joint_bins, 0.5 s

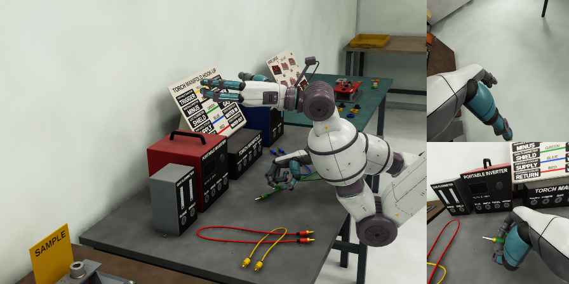R joints 30 18 -28 110 22 -64 60, 674 19 61, 9 63 -77, 98 -18 -3, 2, tips 24 41 133, 27 72 136, 9 55 78. L joints 45 -3 20 133 -2 -65 80, 693 376 548, 95 -31 10, -31 -95 -2, 119, tips 21 14 152, 30 -130 154, 6 -130 154. Torso joints 538. Base. Camera 113 1555 881, 44 -82 -36, -89 -45 -4

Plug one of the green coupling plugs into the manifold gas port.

123 121 139 141 91 98 158 0 129 132 126 129 125 126 128 128 128 128 128 128 128 128 128 128 255 128 128 128 128 128 128 128 128 128 128 128 128 128
